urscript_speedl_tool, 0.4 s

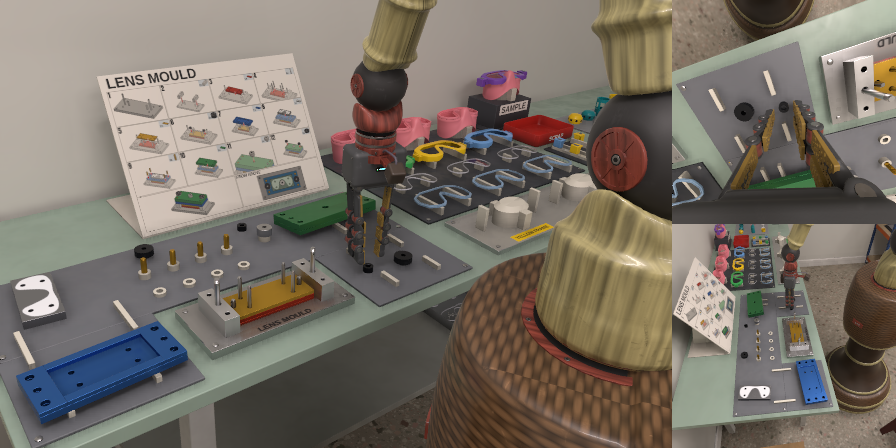R 76 527 949, 0 100 0, -93 0 -38, 30. Base. Camera 573, 2 46 89, 100 -4 0

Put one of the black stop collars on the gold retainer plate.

speedl(in_tool([-0.003, -0.001, 0.007, 0.00, 0.00, 0.00]), a=5)
rq_move(198)
set_base([0.000, 0.000, 0.000])
